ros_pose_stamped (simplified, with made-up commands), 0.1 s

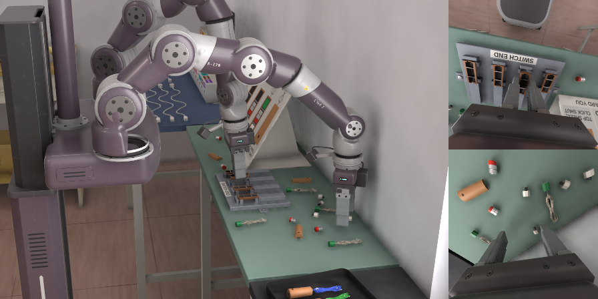R 571 -221 33, 3 -1 -100, 50 87 0, 70. L 367 33 49, 10 3 -99, 0 100 3, 20. Base. Camera 34 -1517 722, 17 92 -36, 98 -18 0
right_pose: {position: {x: 0.5707, y: -0.2214, z: 0.0327}, orientation: {x: 0.257, y: 0.966, z: -0.002, w: 0.016}}
right_gripper: {position: 0.0695}
left_pose: {position: {x: 0.3673, y: 0.0329, z: 0.0492}, orientation: {x: 0.001, y: 0.999, z: 0.014, w: 0.049}}
left_gripper: {position: 0.0195}
base: {forward: 0.0000, left: 0.0000, turn_left: 0.000}

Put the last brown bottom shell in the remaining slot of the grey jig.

right_pose: {position: {x: 0.5708, y: -0.2213, z: 0.0327}, orientation: {x: 0.257, y: 0.966, z: -0.002, w: 0.015}}
left_pose: {position: {x: 0.3663, y: 0.0339, z: 0.0487}, orientation: {x: 0.001, y: 0.999, z: 0.014, w: 0.049}}
left_gripper: {position: 0.0165}
base: {forward: -0.0001, left: 0.0000, turn_left: 0.000}
